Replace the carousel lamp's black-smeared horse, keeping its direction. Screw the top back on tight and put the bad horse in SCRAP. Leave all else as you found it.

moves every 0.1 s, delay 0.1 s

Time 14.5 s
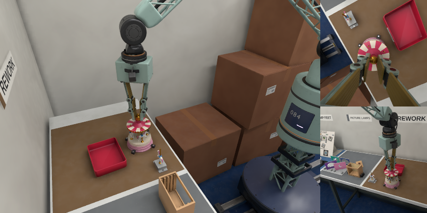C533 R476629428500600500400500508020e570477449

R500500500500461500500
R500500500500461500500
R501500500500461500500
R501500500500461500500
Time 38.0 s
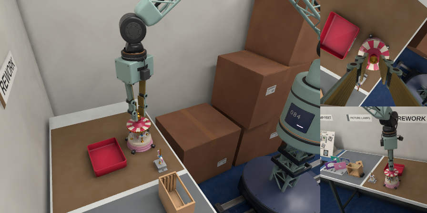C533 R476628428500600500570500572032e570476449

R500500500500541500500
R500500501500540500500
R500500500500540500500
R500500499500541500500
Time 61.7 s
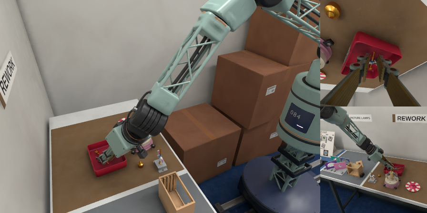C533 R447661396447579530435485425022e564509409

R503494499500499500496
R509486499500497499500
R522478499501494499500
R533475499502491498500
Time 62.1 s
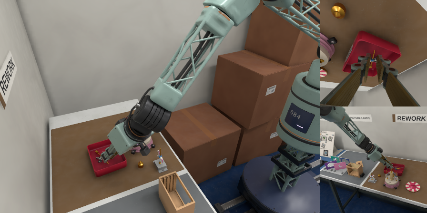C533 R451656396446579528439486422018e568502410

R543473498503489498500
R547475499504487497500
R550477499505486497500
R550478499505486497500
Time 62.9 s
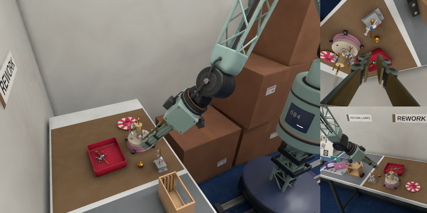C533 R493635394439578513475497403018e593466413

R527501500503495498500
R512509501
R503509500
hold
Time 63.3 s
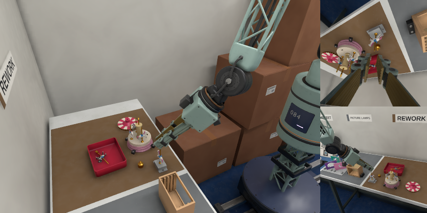C533 R500637394439578512479499402018e596465412

R500500500500500499500
hold
R500500501
hold
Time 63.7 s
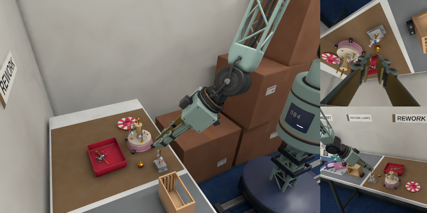C533 R500637394440579512479499402018e596464412

R501504500
R501508500
R500514500
R500518500
R500516499
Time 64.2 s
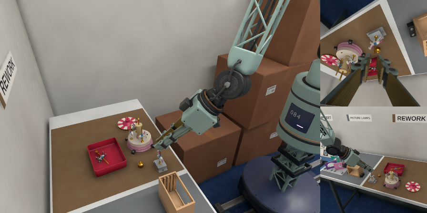C533 R501640394440579512479500402018e594467411

R500510499
R500504500
hold
hold
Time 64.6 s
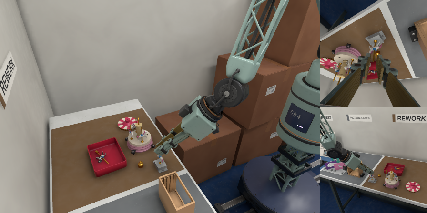C533 R500645394440579512479500402018e591470409

R501500500500500500482
hold
R500500500
hold
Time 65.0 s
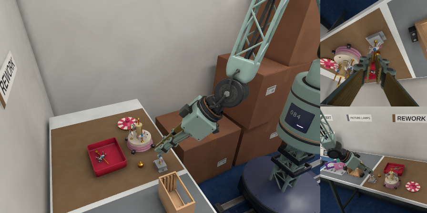C533 R501645394440579512479500402004e592470409

hold
hold
hold
hold
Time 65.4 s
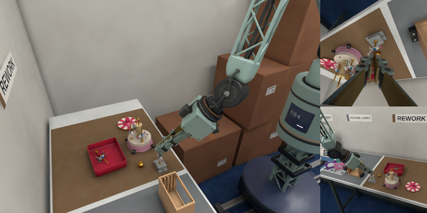C533 R501645394440579512479500402002e591470409

R500493500
R500485500
R498472504
R495465511
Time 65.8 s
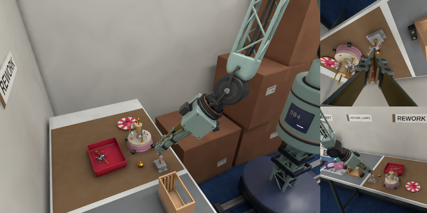C533 R501642394440579512479500402002e593468410

R491464525
R486469536
R482476543
R481480545
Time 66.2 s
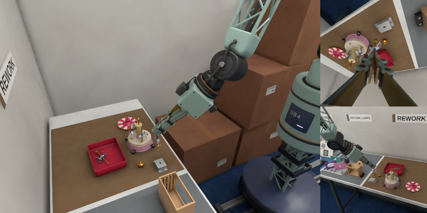C533 R497627404440579512480499402002e598457422

R480487547
R482496546
R485514538
R489530526
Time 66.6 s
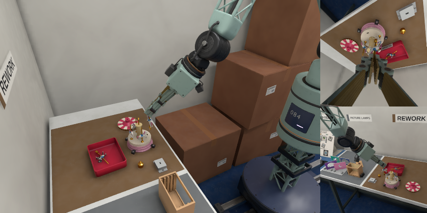C533 R489621424440579512480499402002e596453437

R494533512
R499525503
R501514499
R501507499
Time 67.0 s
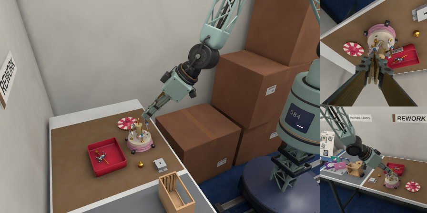C533 R485634431439579512479499402002e586462438

R501502499
hold
hold
hold
R500502500
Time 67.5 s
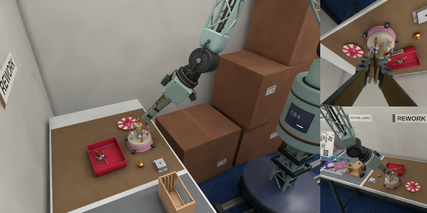C533 R486635431440579512479500402002e585462438

R500503500500501500500
R499504500
R500504500
R500503500
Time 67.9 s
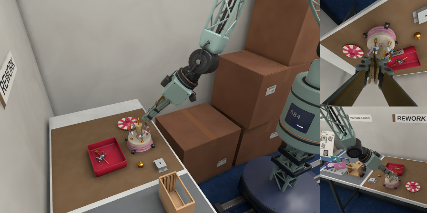C533 R486636431440579513478500402002e585463437

hold
hold
R500503500
R500505500
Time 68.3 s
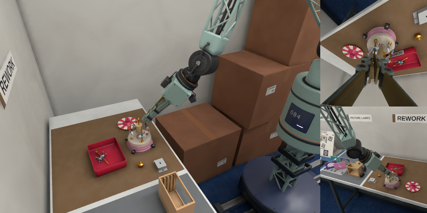C533 R486637431440579513478500402002e584464437

R500506500
R500505500
R500504500
hold
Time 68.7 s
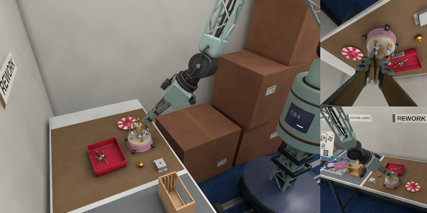C533 R485639431440579513478500402002e583465437

hold
R500502500500500499512
hold
R500501500500500500500
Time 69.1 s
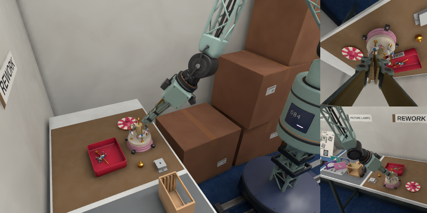C533 R486640431440579513478500402009e583465436

hold
hold
hold
R500494500
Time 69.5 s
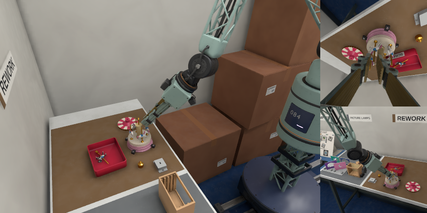C533 R485640431440579513478500402018e583466436

R500485500
R499470501
R495461505500501500524
R484467519500504499500
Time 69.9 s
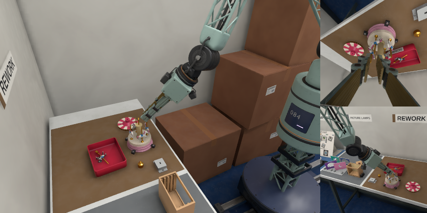C533 R485630432439578513478500402018e587461438

R472482532499506498500
R464495539499507498500
R464500540500508499500
R466509538500509500500
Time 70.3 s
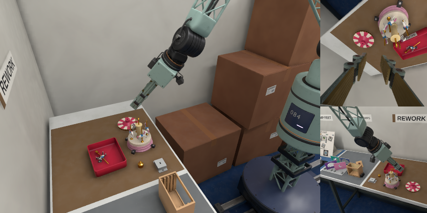C533 R471623447444581518468499405042e585459449

R467519537500509500500
R473531531501509501500
R480541523501508501500
R487546514501507501500
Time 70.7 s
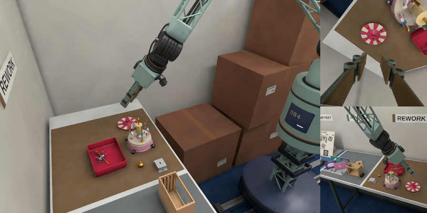C533 R460634460448582524457499410042e576468453

R493544507501506501500
R498533501
R500520500501501502500
R501509500
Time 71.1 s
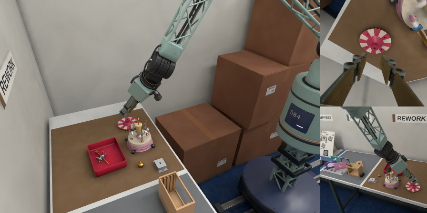C533 R457650463450581528451500413042e565482451

hold
hold
hold
R500507500
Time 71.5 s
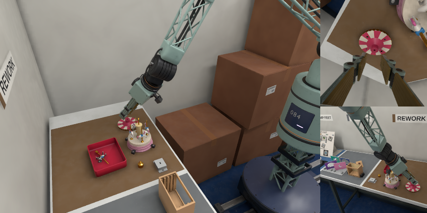C533 R457651462449581529451500413042e564484451

R500513500
R500516500
R500514500
R500508500
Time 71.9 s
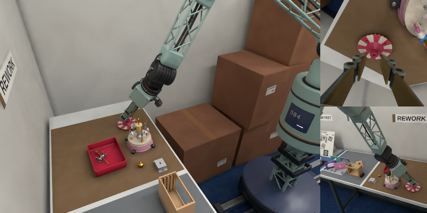C533 R457657462449581529451500413042e561488450

hold
hold
R500500500500500500469
hold
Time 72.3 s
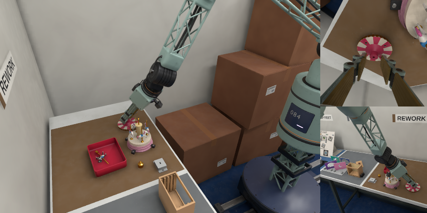C533 R457658462449581529451500413042e561489450

hold
hold
hold
hold
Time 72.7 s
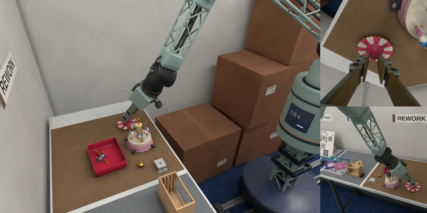C533 R457658462449581529451500413023e561489450

hold
hold
hold
hold
R500493500
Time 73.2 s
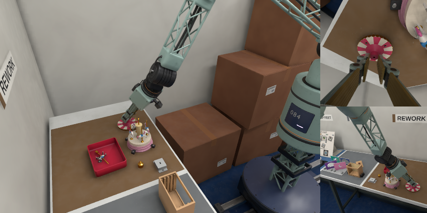C533 R457658462449581529451500413022e561489450

R500485500
R501471500
R500460500500499499500
R502452497500498499500
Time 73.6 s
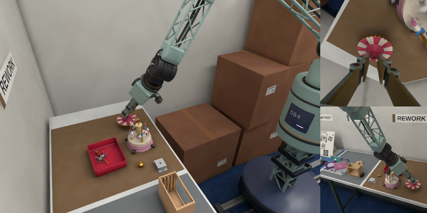C533 R457649462448581529451500413022e564484451

R503449494500497499500
R507450487500496499500
R511455480500496499500
R516464470500496500500
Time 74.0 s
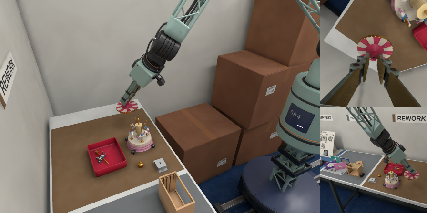C533 R460627458447581525456500410022e575469452

R519473462500496500500
R522484457501497500500
R524494455501497499500
R523500455500496500500
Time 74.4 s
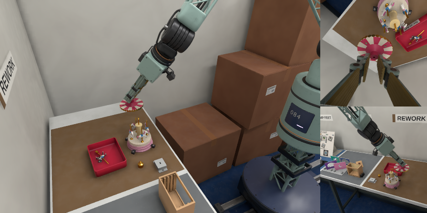C533 R469617442445581523461500408022e586459446

R521505461
R513511475499498499500
R505515489
R501513498
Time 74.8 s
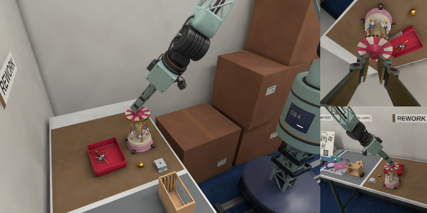C533 R476620427445581521465501406022e591458436

R500506500
hold
hold
R500500500
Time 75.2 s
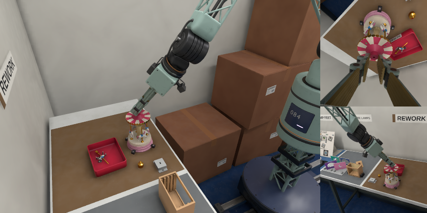C533 R476622427445581520465500406022e589460436

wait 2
R501501500
R501503500
R500504500
R500505500
R500503500
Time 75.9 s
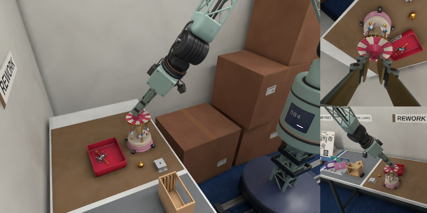C533 R476623427445581520465500406022e589460435

hold
hold
R500506500
R500512500
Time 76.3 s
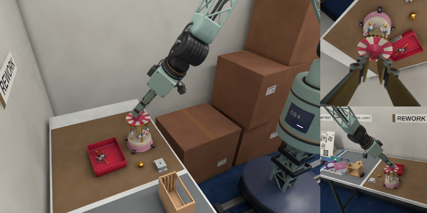C533 R476624427445581520465500406022e588461435

R500516500
R500516500
R500512500
R500509500
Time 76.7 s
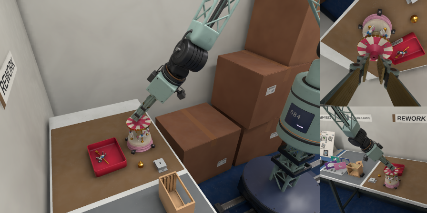C533 R476630427445581521465500406022e585464434

R500506500
hold
hold
R500501500500500500520
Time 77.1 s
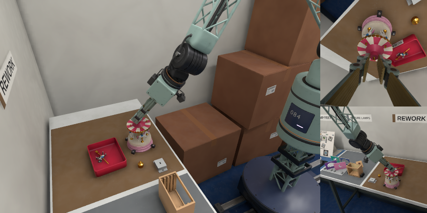C533 R476632427445581520465500406022e584466434

hold
hold
hold
hold
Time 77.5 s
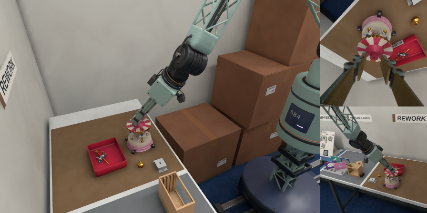C533 R476633427445581520465500406042e583466433

hold
R500493500
R500485500
R501479497502497498500
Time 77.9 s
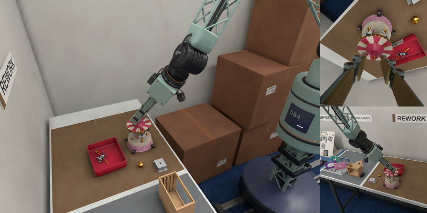C533 R476630427445581520465500406043e585464434

R501479493503494496500
R501487487505491494500
R501498484506488493500
R500506483507486492500
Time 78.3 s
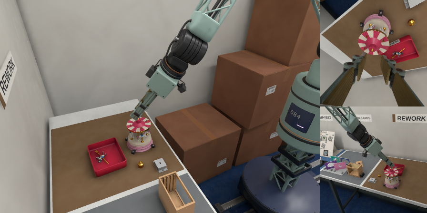C533 R477624423448583519476507403043e588460434

R501505485507485491500
R501505485506484491500
R502505486506484491500
R501505486505484492500
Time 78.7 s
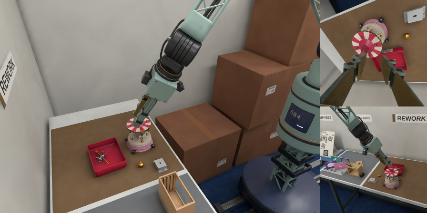C533 R477626417455588517500519402043e587463432

R501506486505483492500
R501506487505482491500
R502506486505481491500
R501507485504480491500
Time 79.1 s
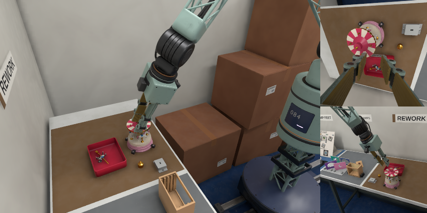C533 R478629410464592514532526409043e584466430

R501508486504480491500
R501509486504479490500
R502509486504477490500
R501511486503476490500
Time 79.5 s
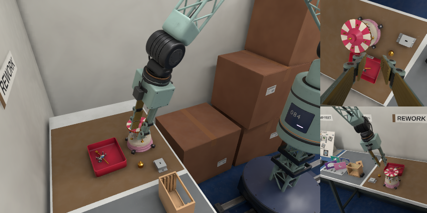C533 R479633403474596511563525426043e581471428

R501513486502475490500
R501516487501474490500
R501517488500473490500
R501520489500472490500
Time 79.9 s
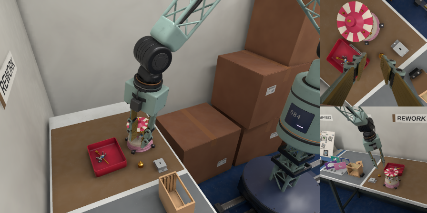C533 R479638398484599507586517453043e576477427

R500523490499472491500
R500526493498473492500
R500526497497476493500
R500523499497485495500
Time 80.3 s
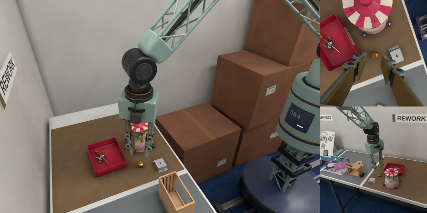C533 R479650394498600502600502496043e567491426

R501516500498494498500
R501506500
hold
R500500500500500500500
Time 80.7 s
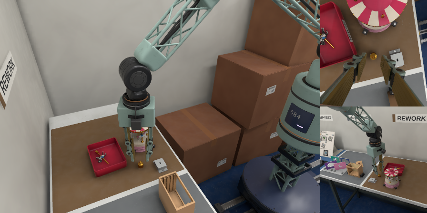C533 R480654394500600500600500502043e565494426

hold
hold
R500505500
R500510500
